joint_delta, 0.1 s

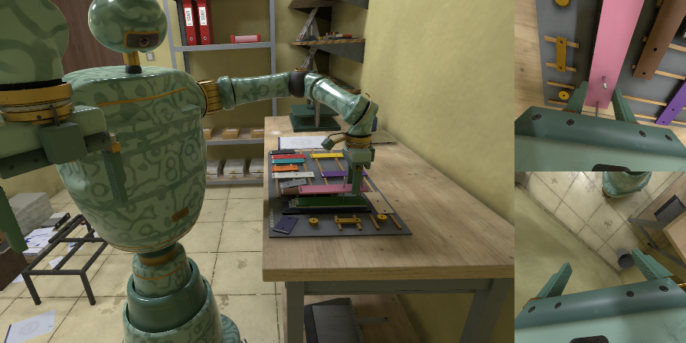R joints 135 67 -100 113 164 -136 99, 386 -334 283, 0 0 -100, 0 100 0, 110. L joints 105 48 -107 87 125 -96 98, 535 310 80, -1 1 -100, -53 85 1, 44. Torso joints 333. Base. Camera 753 -461 463, -53 75 -40, 82 56 -5

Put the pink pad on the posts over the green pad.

L474498501496473527489491 B500500500
